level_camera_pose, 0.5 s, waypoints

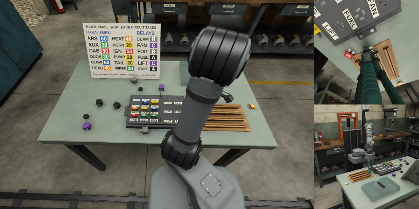R 203 606 397, 2 100 0, -25 1 97, 13. Base. Head 2 54. Camera 646, 0 81 59, 100 0 0
R551652349502600500475501597013 B500500500 E500500

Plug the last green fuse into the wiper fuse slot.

R551656351501600500473500596013 E499500
